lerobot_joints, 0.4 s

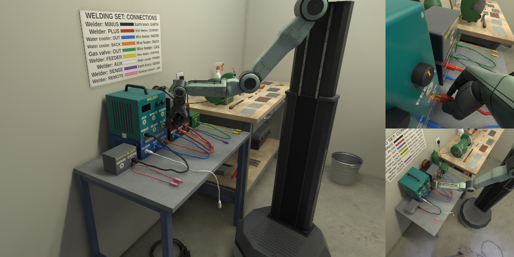R joints 52 31 59 -23 -82 132, 422 -567 948, 41 -32 -85, -91 -15 -38, 6, tips 21 38 148, 21 74 150, 8 54 75, -14 52 67. Torso joints 837. Base. Camera 1358 482 1480, -68 -63 -37, -68 73 0
{"j1.pos": 51.7, "j2.pos": 30.8, "j3.pos": 59.2, "j4.pos": -23.2, "j5.pos": -82.2, "j6.pos": 131.6, "grip.pos": 6, "thumb_x.pos": 20.7, "thumb_y.pos": 38.5, "thumb_z.pos": 148.2, "index_x.pos": 20.9, "index_y.pos": 74.2, "index_z.pos": 150.1, "middle_x.pos": 8.2, "middle_y.pos": 53.9, "middle_z.pos": 74.9, "ring_x.pos": -14.1, "ring_y.pos": 52.2, "ring_z.pos": 66.8, "t1.pos": 836.8, "forward.pos": 0.0, "left.pos": 0.0, "turn_left.pos": 0.0}

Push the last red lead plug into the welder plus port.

{"j1.pos": 51.9, "j2.pos": 31.4, "j3.pos": 58.2, "j4.pos": -23.1, "j5.pos": -82.1, "j6.pos": 131.6, "grip.pos": 0, "thumb_x.pos": 24.7, "thumb_y.pos": 56.6, "thumb_z.pos": 143.2, "index_x.pos": 23.9, "index_y.pos": 56.3, "index_z.pos": 144.1, "middle_x.pos": 8.2, "middle_y.pos": 54.0, "middle_z.pos": 75.0, "ring_x.pos": -14.2, "ring_y.pos": 51.5, "ring_z.pos": 67.6, "t1.pos": 836.9, "forward.pos": 0.0, "left.pos": 0.0, "turn_left.pos": 0.0}
